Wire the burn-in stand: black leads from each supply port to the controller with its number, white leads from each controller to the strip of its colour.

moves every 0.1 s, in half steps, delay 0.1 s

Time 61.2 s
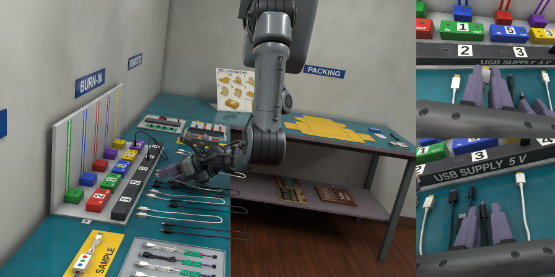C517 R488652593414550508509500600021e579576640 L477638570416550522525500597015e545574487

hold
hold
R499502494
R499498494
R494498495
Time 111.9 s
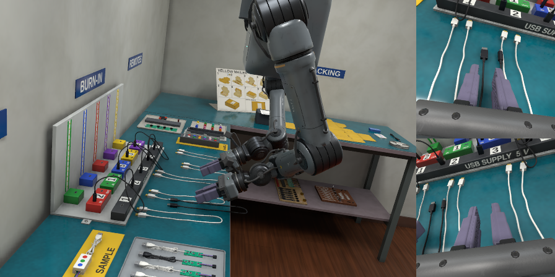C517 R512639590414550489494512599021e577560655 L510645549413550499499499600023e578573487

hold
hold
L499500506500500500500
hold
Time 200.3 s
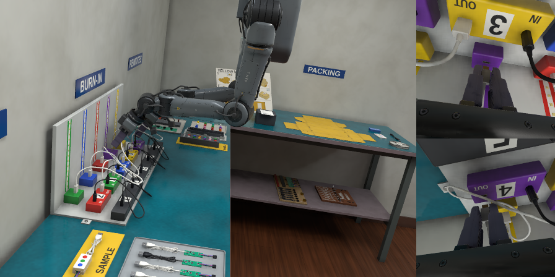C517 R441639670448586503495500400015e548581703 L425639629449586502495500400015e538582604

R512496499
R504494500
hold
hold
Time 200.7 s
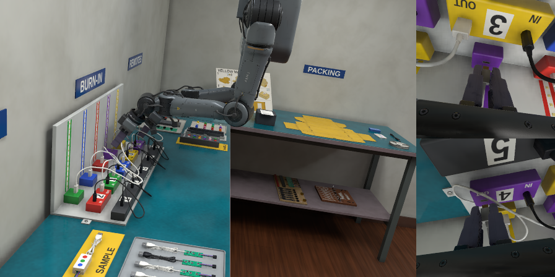C517 R444639670448585503495500400015e550581704 L424639629449586502495500400015e538582604

hold
R500506502 L500506500
R500514502 L498510500
R502514500 L500512500
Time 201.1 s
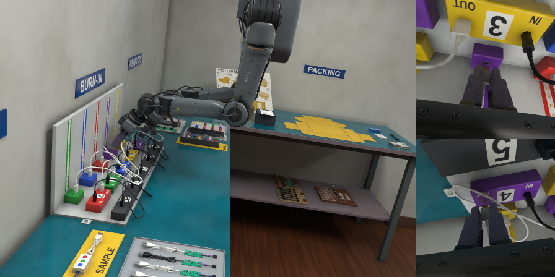C517 R444640670448586503495500400015e550581704 L424640629449586502495500400015e538582604

R502512500 L500512500
R502512500498500498500 L502514500500500498500
R504516500 L504516498
R508526503500500496500 L508526499500500496500
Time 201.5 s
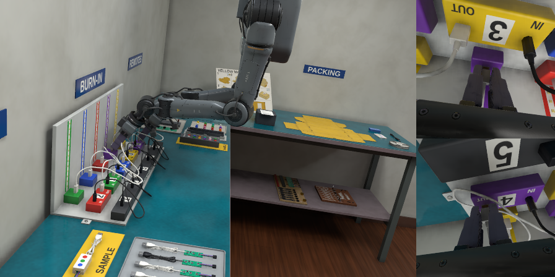C517 R444641670448586502495500400015e551581704 L425642629449586502495500400015e538581604

R512536503501500494500 L512536497499500494500
R514534503501500492500 L514536498
R514524503 L512526497
R510516503501500494500 L508518499501500494500
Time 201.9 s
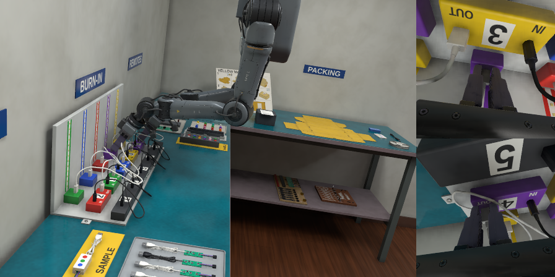C517 R444643670448585502495500400015e551581703 L424643629448586502495500400015e539581605

R506508501500500496500 L504510498500500496500
R502502500500500498500 L502502500500500500500
R500496500 L498498500
L498496500
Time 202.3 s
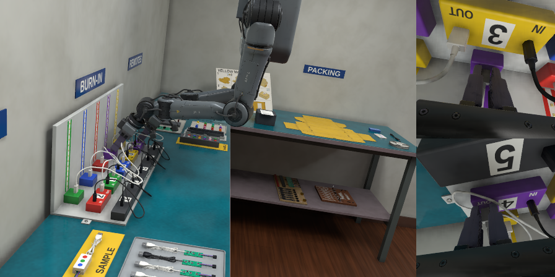C517 R444643670448585502495500400015e551581703 L424643629449586503495500400015e538582605

R500496500500500500500
hold
hold
R500496500500500500512 L498496500500500502512
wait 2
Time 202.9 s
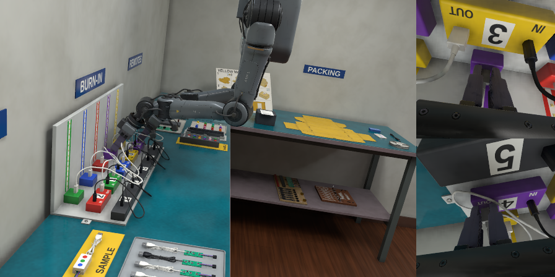C517 R444643670449586502495500400015e550581703 L424643629449586503495500400015e538582605

hold
hold
hold
R502492500502498500523 L504492500498500500523
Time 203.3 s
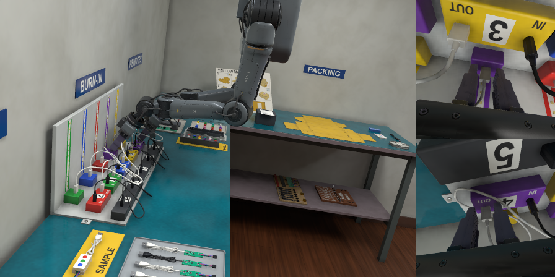C517 R444643670448586502495500400027e551581703 L424643629449586503495500400027e538581605

R506474499 L508474501498502500500
R514448499504496502500 L518448500498504502500
R524420501506494505500 L528416497498506504500
R538408500506492505500 L543404496498506504500
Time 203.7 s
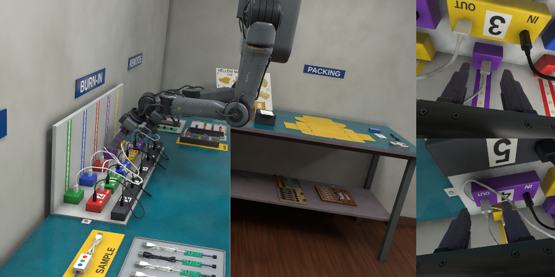C517 R445636670447585503497501400050e551581705 L426636629448585502493499400050e540582602

R550408499503492506500 L559408496495506506500
R566420501503494506500e525500507 L579426494495506506500
R584438503506494505500e567492473 L598450490495506506500
R590452504508494505500e603480455 L608466487495506506500
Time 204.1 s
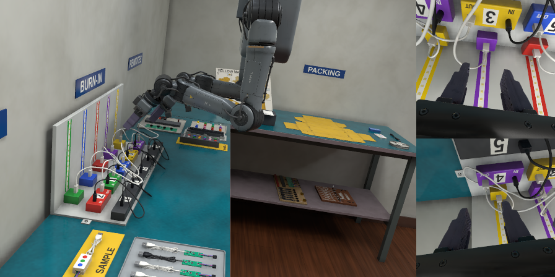C517 R456616670443582502503504400050e554582710 L439616628444583503489496401050e546582587

R588462507507494507500e621468457 L612474488495506506500
R569472509505494507500e610464467 L608478487496506504500e530484449
R546482507506496505500e579468476 L600482488496506504500e577490498
R526490505504498504500e546478485 L579486490495504506500e598490523
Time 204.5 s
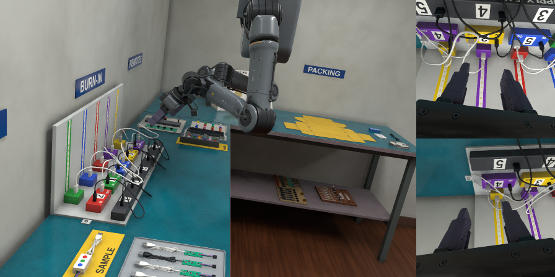C517 R475608671440580502508509401050e578576702 L463609625441581504484493402050e551578569

Re521490494 L551490491495502506500e584488523
L525494495e550490517
Le521494508
hold
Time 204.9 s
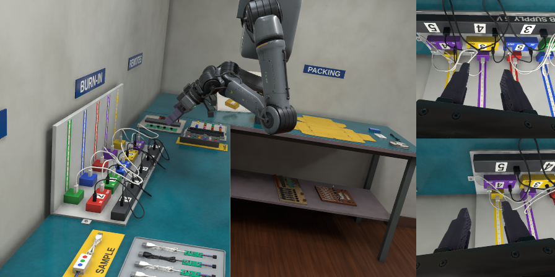C517 R478606671438579503509510401050e585573700 L475607624439579503482490402050e569575572

hold
L500500500
hold
hold
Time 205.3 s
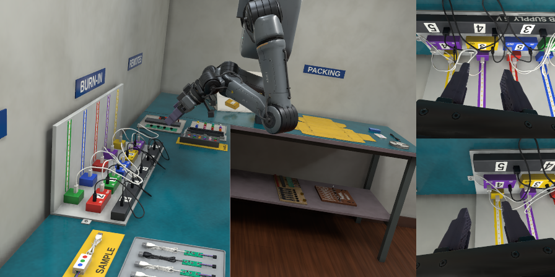C517 R478606671438579503509510401050e584573701 L476607624438579503482490402050e569575572

hold
hold
hold
hold
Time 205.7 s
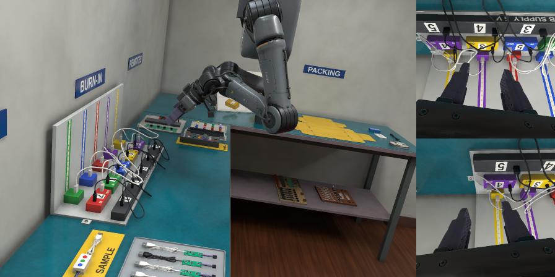C517 R478606671438579503509510401050e584573701 L476607624438579503482490402050e569575572

hold
hold
hold
hold
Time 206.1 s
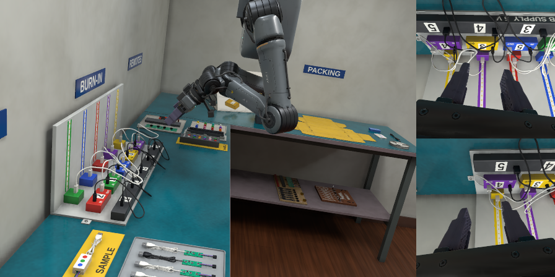C517 R478606671438579503509510401050e584573701 L476607624438579503482490402050e569575572

done
